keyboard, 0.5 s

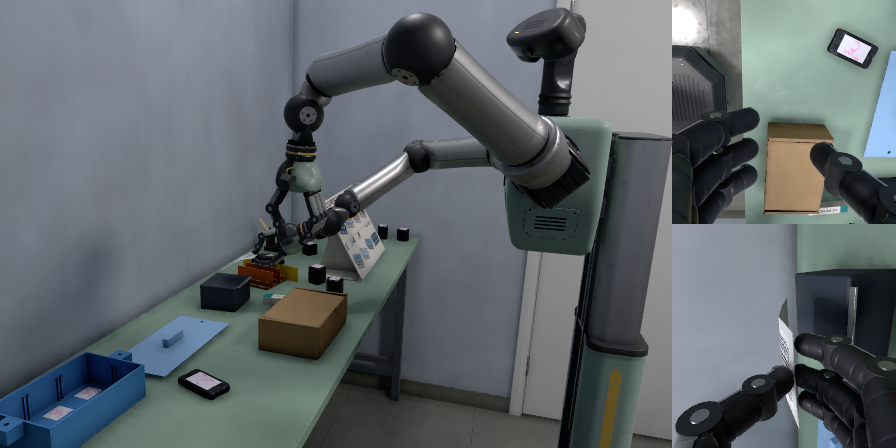R -216 446 1498, -88 44 17, 43 90 -9, 0, tips 0 -2 142, 23 16 147, 0 12 146, -23 17 147. L -75 267 1045, -6 100 3, -95 -7 30, 36, tips 0 28 145, 23 -26 147, 0 -26 147, -23 -26 147. Base. Camera 616, 1 23 97, 100 -3 0

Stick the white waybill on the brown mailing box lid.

R> d6 r121 s5 k1 e2 l2 L> x1
